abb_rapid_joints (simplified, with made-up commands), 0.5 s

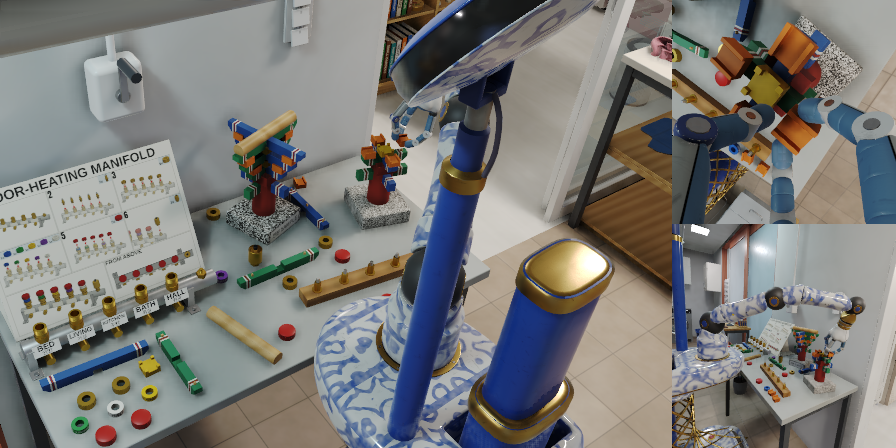R joints 53 60 20 38 4 96 61, 514 -358 958, 8 41 -91, -19 -89 -42, 25, tips 0 -17 146, 20 9 147, -21 10 146. Torso joints 489. Base. Camera -528 791 1964, 56 -52 -64, -62 -78 9
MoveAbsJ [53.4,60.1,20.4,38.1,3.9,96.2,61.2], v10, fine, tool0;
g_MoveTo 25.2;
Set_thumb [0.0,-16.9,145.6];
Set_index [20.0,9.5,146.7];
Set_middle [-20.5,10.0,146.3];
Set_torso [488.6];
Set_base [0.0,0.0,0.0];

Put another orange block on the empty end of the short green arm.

MoveAbsJ [53.7,58.9,20.0,41.8,4.0,93.4,62.3], v30, fine, tool0;
g_MoveTo 10.6;
Set_thumb [0.0,-16.8,145.6];
Set_index [14.6,8.7,144.9];
Set_middle [-16.3,9.6,145.1];
Set_base [0.1,0.0,0.0];
